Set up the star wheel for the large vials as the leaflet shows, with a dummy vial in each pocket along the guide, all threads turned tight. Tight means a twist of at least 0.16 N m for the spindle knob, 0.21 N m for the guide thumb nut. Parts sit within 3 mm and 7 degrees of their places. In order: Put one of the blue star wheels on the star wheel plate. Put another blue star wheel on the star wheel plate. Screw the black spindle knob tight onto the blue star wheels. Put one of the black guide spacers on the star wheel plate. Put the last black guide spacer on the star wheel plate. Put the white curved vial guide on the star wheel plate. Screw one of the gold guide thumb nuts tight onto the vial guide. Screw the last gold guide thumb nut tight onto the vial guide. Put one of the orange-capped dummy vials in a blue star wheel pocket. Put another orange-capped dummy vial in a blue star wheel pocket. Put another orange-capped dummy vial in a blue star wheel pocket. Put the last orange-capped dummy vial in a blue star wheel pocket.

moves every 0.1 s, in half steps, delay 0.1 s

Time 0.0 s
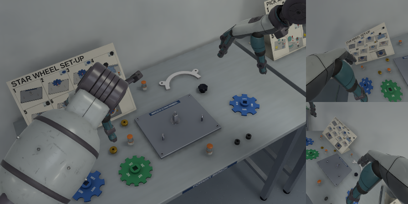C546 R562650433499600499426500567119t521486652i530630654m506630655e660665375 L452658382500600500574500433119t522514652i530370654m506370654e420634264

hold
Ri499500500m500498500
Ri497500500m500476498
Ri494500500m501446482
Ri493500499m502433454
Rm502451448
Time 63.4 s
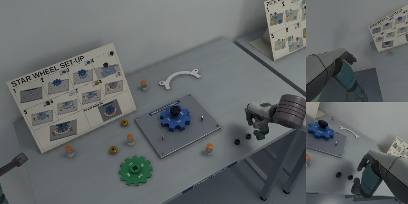C546 R582724421500600500482500598015t524533633i526583635m509554593e688688340 L399658329500600500575500434119t522514652i530370654m506370654e398647206

hold
R502504499
hold
R500500500
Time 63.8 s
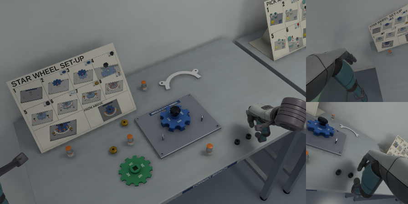C546 R583726420500600500482500598015t524533633i526583635m509554593e689688339 L399658329500600500575500434119t522514652i530370654m506370654e398646205

hold
hold
hold
R492514507
R483528511
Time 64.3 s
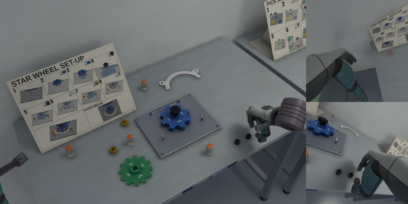C546 R583726420500600500482500598015t524533633i526583635m509554593e689688339 L399658329500600500575500434119t522514652i530370654m506370654e398646205

R483536511
R489536509
R495530503e494500506
R497524499t500502500i500498500e497506502
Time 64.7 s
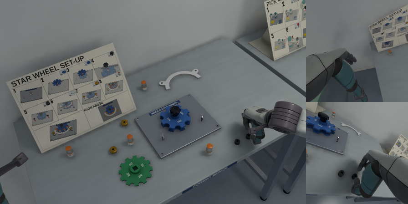C546 R580733423500600500482500598015t524533633i526583635m509554593e688687342 L399658329500600500575500434119t522514652i530370654m506370654e398646205

R500514500t500505500i500495500
R500508500
Ri501495500
R500502500i501495500
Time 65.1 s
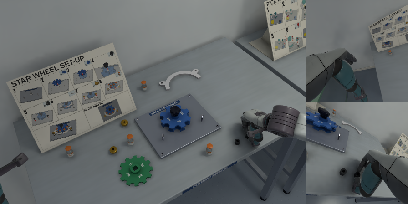C546 R580737423500600500482500598009t524537633i526579635m509554593e688687342 L400658329500600500575500434119t522514652i530370654m506370654e398646205

Rt500501500i501495500
Rt500498500i500499500
Rt500502498i500497498m500500497
Rt501506497i501495497m500499496
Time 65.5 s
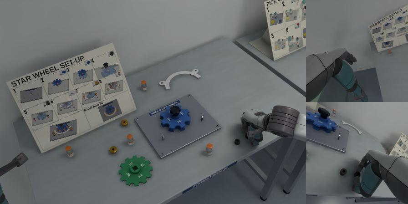C546 R580737423500600500482500598007t524537633i527575635m509554593e688687342 L399658329500600500575500434119t522514652i530370654m506370654e398646205

Rt501508497i501494497
Rt501509497i501492497m500500496
Rt500505499i500495499m500500496
Rt500502500i500497500m500500496
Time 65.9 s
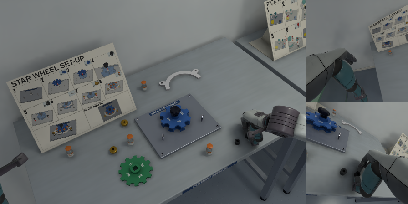C546 R580737423500600500482500598004t524539632i527574634m509554589e688687342 L399658329500600500575500434119t522514652i530370654m506370654e398646205

Rm500500496
Rm500500496
R500498500t501503499m500500496
R497486502
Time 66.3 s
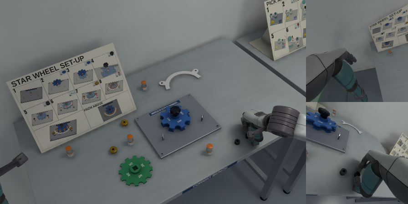C546 R580737423500600500482500598005t524539633i527574635m509554583e688687342 L399658329500600500575500434119t522514652i530370654m506370654e398646205

R490470506m500501498
R468456516499496498500t501505499i501495498m500501498
R442452527497492499500e458484564
R422460536497486499500e445478578
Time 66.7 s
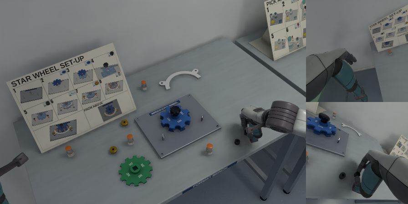C546 R577731424500600500481500598005t524539633i527574636m509555580e686686346 L400658329500600500575500434119t522514652i530370654m506370654e398646206

R413472541496482497500e441476579
R411480542496482497500
R411480542497484499500
R417486539497484499500i501494498m500501500
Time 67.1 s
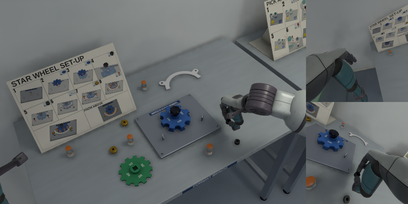C546 R559724433502600497469504595005t524539633i527574635m509555579e672680363 L399657329499600500575500434119t522514652i530370654m506370654e398646205

R420486537498484501500t501506497i501494497
R435492531498486501500t501507497i501493497
R452496524498490501500t501508497i502492496
R469502515t501509497i502491496
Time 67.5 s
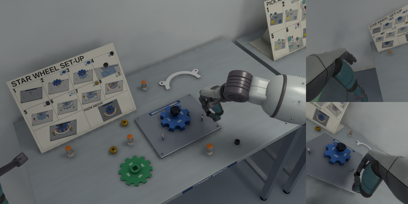C546 R542722441503600494459506591005t525539633i527573635m509556579e659674376 L399658329500600500575500434119t522514652i530370654m506370654e398646205

R482508508t501508497i502492496m500500499
R493510504t500505499i500495498
R498506501t501504499i500496498
hold
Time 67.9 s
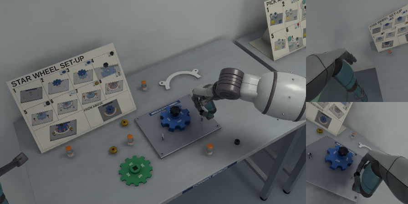C546 R537723443503600494457507590005t524539633i527573635m509556578e655673379 L399658329500600500575500434119t522514652i530370654m506370654e398646205

hold
hold
hold
hold
R503502501504500503500
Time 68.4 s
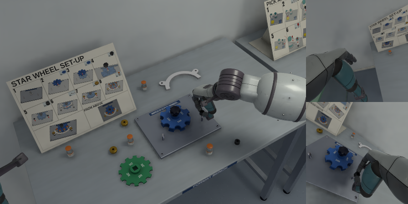C546 R537723443503600494457507590005t524539633i527574636m509556578e655673379 L399658329500600500575500434119t522514652i530370654m506370654e398646205

R504506500512500505500
R504510500513500507500
R504510500
R502510499
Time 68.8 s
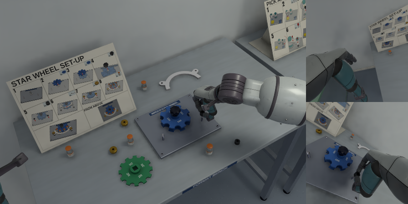C546 R537724443500600500457500590005t524539633i527574636m509556578e658674377 L399658329500600500575500434119t522514652i530370654m506370654e398646205

R500512500
R498512501
R500510500
R500510500
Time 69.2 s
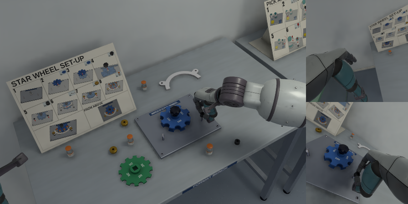C546 R538727443499600501457499590005t525539633i527574636m509556578e658675376 L399658329500600500575500434119t522514652i530370654m506370654e398646205

R500510500
R500510500
R500512500
R500512500
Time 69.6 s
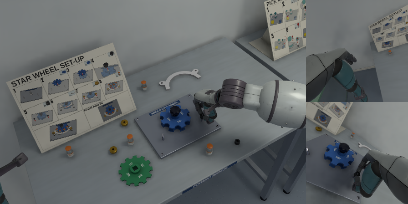C546 R538729443499600501457499590005t525539633i527574636m509556578e658675376 L399658329500600500575500434119t522514652i530370654m506370654e398646205

R500510500
R500510500
R500512500
R500512500
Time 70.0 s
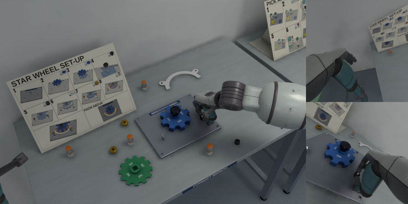C546 R538731443499600501457499590005t525539633i527574636m509556578e658675376 L399658329500600500575500434119t522514652i530370654m506370654e398646205

R500510500
R500510500
R500510500
hold
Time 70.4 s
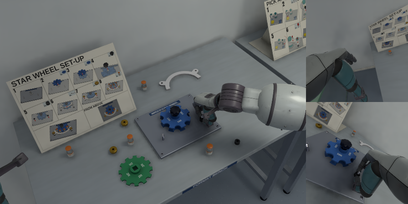C546 R537734443499600501457499590005t525539633i527574636m509556578e658675376 L399658329500600500575500434119t522514652i530370654m506370654e398646205

R500502500
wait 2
Rt500502499i500498499
R500500500t500499500i500499500
R500498500i500501500
R500496500
R502484499t500499500i500501500
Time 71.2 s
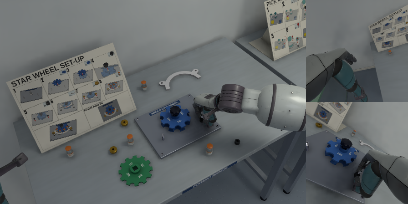C546 R537734443499600501457499590007t524537634i527574636m509556578e658675376 L399658329500600500575500434119t522514652i530370654m506370654e398646205

R506468494i500501500
R520446482500502500500t500494501i499505500m500500501
R535432469500504500500t500495500i499509499m500499507
R556440453499506498500t500497500i499506498m500498509e545516461
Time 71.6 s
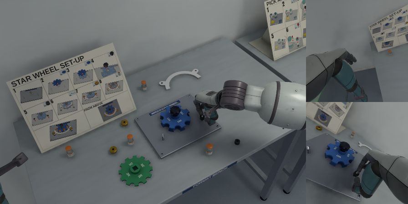C546 R539727442499600501457499590011t524536634i526579637m509556578e660675375 L399658329500600500575500434119t522514652i530370654m506370654e398646205

R568458442499508498500t500500499i500503498m500498509e553526452 Le498504501
R575480438497510499500i500499500m500500507
R575496438497510499500t500501500m500501505
R575516438496510497500m500501504
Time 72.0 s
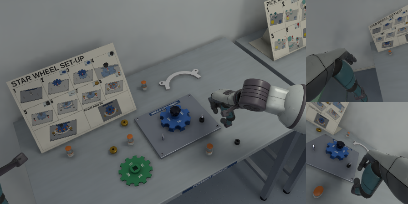C546 R553717430499600501463499593016t524533633i525585635m509553589e671680364 L400657329500600500575500433119t522514652i530370654m506370654e398647206

R567524444499508498500e550528433
R554530457499506498500e540526444
R539530467497504499500e529520454
R523526480e518512471
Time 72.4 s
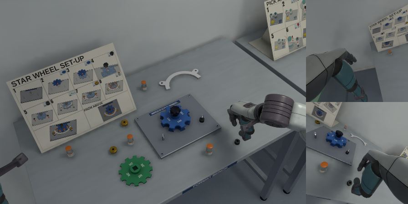C546 R568722418500600501469499595015t524534634i526583635m509554593e683685350 L400658329500600500575500434119t522514652i530370654m506370654e398647206

R511522491
hold
R498500501
hold
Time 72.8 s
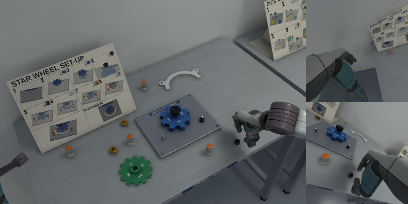C546 R571726415500600500469500595015t524534634i526583635m509554593e686687345 L399658329500600500575500434119t522514652i530370654m506370654e398647206

hold
hold
hold
R493516504
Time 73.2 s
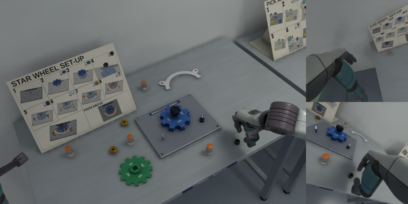C546 R571726415500600500469500595015t524534634i526583635m509554593e686687345 L400658329500600500575500434119t522514652i530370654m506370654e398647206

R485532506
R485538506
R489536504
R496532500
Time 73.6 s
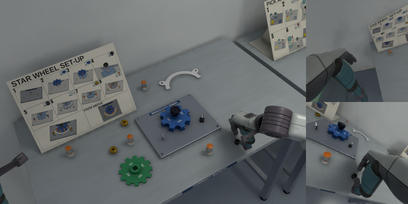C546 R568733416500600499469501595014t524534634i526583635m509554593e684686347 L399658329500600500575500434119t522514652i530370654m506370654e398647206

R500522500i500498500e499506498
R500512500t500504500i501495500
R498506501
R500504500i501495500
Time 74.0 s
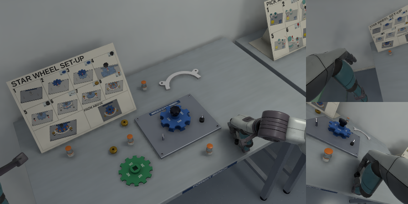C546 R568737416500600499469501595011t524535634i526580635m509554593e684686348 L400658329500600500575500434119t522514652i530370654m506370654e398647206

R500504500t500502499i500495500
Rt500502500
Rt500498500i500501501
Rt500501498i500499499m500500499
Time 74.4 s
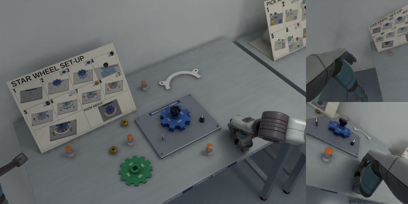C546 R568737416500600500469500595007t524538634i527575635m509554593e684686348 L399658329500600500575500434119t522514652i530370654m506370654e398647206

Rt501505497i501495498m500499496
Rt501508497i501493497
Rm500500496
Rt500505499i501495499m500500496
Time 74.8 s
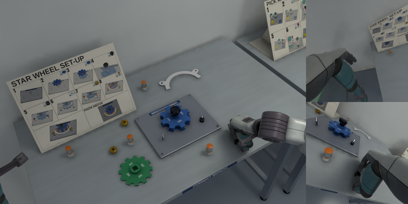C546 R568737416500600500469500595004t525539632i527574634m509554589e684686347 L399658329500600500575500434119t522514652i530370654m506370654e398647206

Rt500502500i500497500m500500496
Rm500500496
Rt500503499m500500496
R500498500t501505498i501495498m500500496
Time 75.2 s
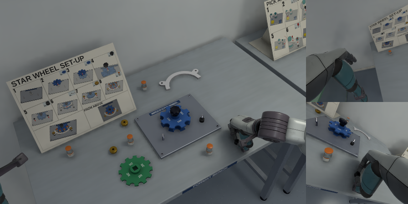C546 R568737416500600500469500595005t524538633i527574634m509554584e684686348 L399658329500600500575500434119t522514652i530370654m506370654e398647206

R497484502t501506498i501494498m500500496
R488466502t501505498i501495498m500501497
R463450502500496500500t500503499i500498499
R437444503500492500500m500502499
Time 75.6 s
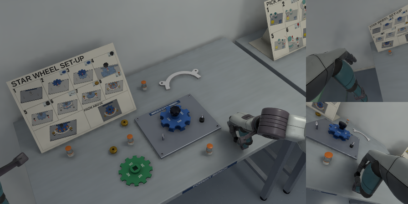C546 R566732417500600500469500595005t524539633i527573635m509555580e683685349 L400658329500600500575500434119t522514652i530370654m506370654e398647206

R416450505500486500500
R405460507499484498500t501503499
R401468507499484498500t501504499i501496499
R401474507500484500500
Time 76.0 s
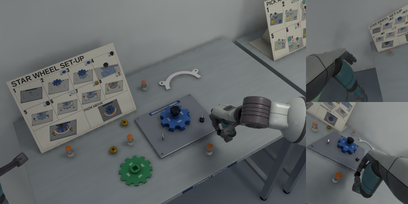C546 R547722418501600499460501591006t524539633i527574635m509556579e672680363 L399658329500600500575500434119t522514652i530370654m506370654e398647206

R401480507500484500500
R398486506498482501500i501495498
R396494507497482499500
R397500509497484499500e415468554 Le501500502
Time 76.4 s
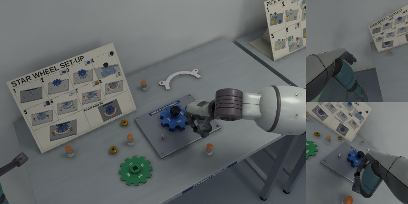C546 R525718419501600498448502585006t524539633i527574635m509556579e656673378 L400658329499600500575500434119t522514652i530370654m506370654e398647206

R401504507497484499500i500496498
R408504507497482499500t501505499i501495498
R425512505497486499500t501506498i501494497
R443512504497490499500t501507498
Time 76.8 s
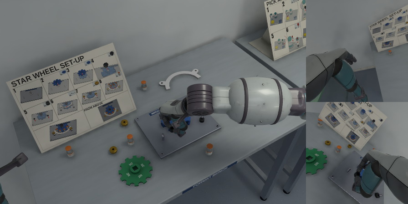C546 R504720421504600496438506578006t524539633i527574635m509556579e637667389 L399658329500600500575500434119t522514652i530370654m506370654e398647206

R463514504t501508497i501493496
R481512503t501507498i501494497
R493512499t501505498m500500499
Rt501503499i501496499
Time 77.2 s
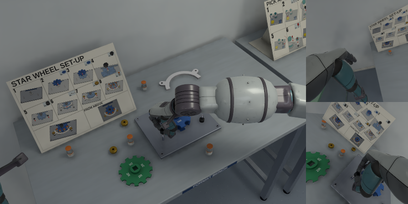C546 R497723421505600495435507576005t524539633i527573635m509556579e628666393 L399658329500600500575500434119t522514652i530370654m506370654e398647206

R500504500501500502500
Ri500496499
Ri500496498m500500501
hold
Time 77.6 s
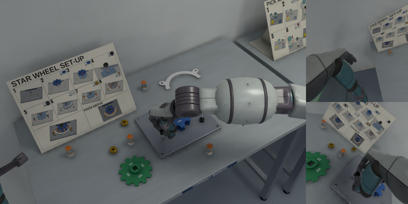C546 R497723421504600495435506576006t525538633i527574635m509556578e628666393 L399658329500600500575500434119t522514652i530370654m506370654e398647206

hold
R501502502504500503500
R503506501510500506500
R504508500511500508500
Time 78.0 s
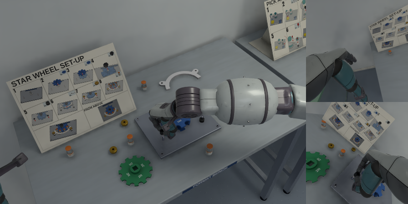C546 R497724421503600497435504576006t525538633i527573635m509556579e629667393 L399658329500600500575500434119t522514652i530370654m506370654e398647206

R503510501507500505500
R501512502
R500512500
R500512500e503496501
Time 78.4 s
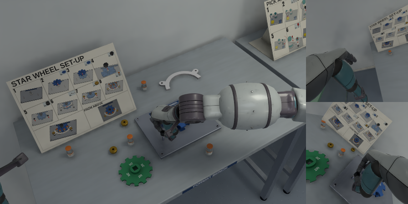C546 R497726421500600502435499576006t525538633i527573635m509556579e631668392 L400658329500600500575500434119t522514652i530370654m506370654e398647206

R500510500
R500510500
R500512500
R501512502
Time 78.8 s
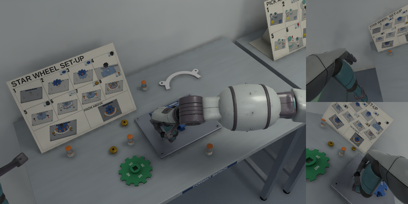C546 R497728421500600502435499576006t525538633i527573635m509556579e631668392 L400658329500600500575500434119t522514652i530370654m506370654e398647206

R501512502
R500510500
R500510500
R500510500
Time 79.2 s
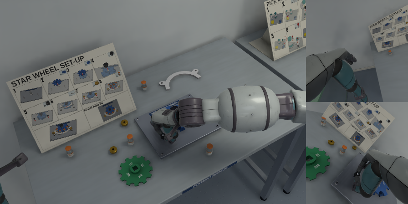C546 R497731421500600502435499576006t525538633i527573635m509556579e631669392 L399658329500600500575500434119t522514652i530370654m506370654e398647206

R500512500
R500512500
R500512500
R500510500
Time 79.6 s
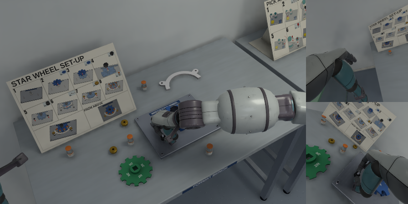C546 R497733421500600502435499576006t525538633i527573635m509556579e631669392 L399658329500600500575500434119t522514652i530370654m506370654e398647206

R501510502
hold
R500502500
hold
Rt500504499i501496498
Rt500505499i501495498
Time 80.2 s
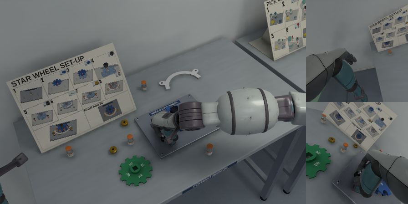C546 R497735421500600502435499576006t525538633i527573635m509556579e631670392 L399658329500600500575500434119t522514652i530370654m506370654e398647206

Rt500503499i500497499
Rt501500500i499500500
R501500502t500499500i500501500
R501498502t500499500i500501500
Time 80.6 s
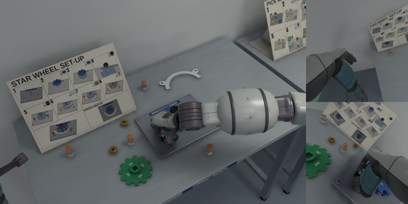C546 R497735421500600501435499576006t524538633i527573635m509556579e631670392 L399658329500600500575500434119t522514652i530370654m506370654e398647206

R501490502t500499500i500501500
R501476502t500498500i500501500
R502452512t500494501i499505500m500500501
R507430528t500495500i499507500m500499506e505480497 Le500500500
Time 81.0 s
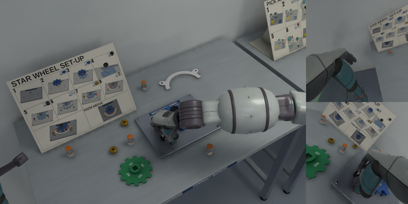C546 R498732422500600502435499576009t525536633i527575635m509556579e631669392 L399658329500600500575500434119t522514652i530370654m506370654e398647206

R512428551500502500500t500498500m500498509
R516438574500506500500t500501499i500504500m500498509
R519456588497510499500i500502500m500500507
R521466596497510499500m500500505
